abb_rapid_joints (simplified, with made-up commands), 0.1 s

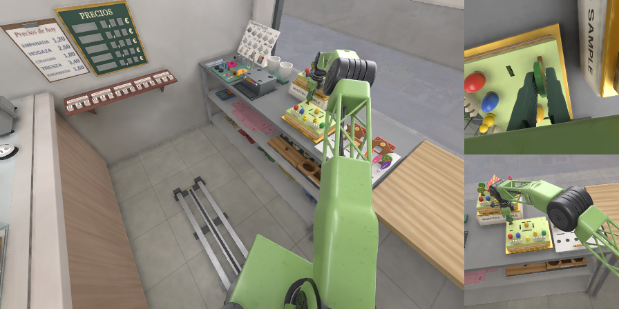R joints -13 67 45 0 68 -51, 1129 248 86, 0 0 -100, 90 -44 0, 14. Torso joints 664. Camera 6 230 760, 54 29 -79, 47 -88 0
MoveAbsJ [-13.1,66.9,44.7,-0.2,68.4,-50.6], v10, fine, tool0;
g_MoveTo 14.0;
Set_torso [664.2];

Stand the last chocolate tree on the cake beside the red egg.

MoveAbsJ [-13.1,66.5,44.4,-0.2,69.1,-50.6], v40, fine, tool0;
